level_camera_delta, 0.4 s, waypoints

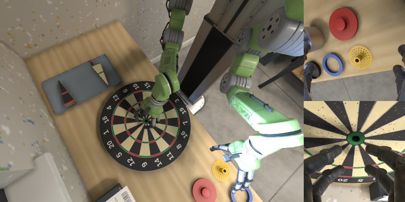R 9 666 153, -29 90 -33, 75 0 -66, 34, tips 18 -25 146, 18 25 147, -18 24 147, -18 -25 146. L 320 572 -40, -9 92 -38, -19 35 92, 126, tips 18 74 147, 18 -74 147, -18 -74 147, -18 74 147. Base. Camera 741, 6 93 36, 100 -7 0

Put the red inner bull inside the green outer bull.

R454473553502513497490t500505499i500493499m500492498r500507499 L500500500 B500500500
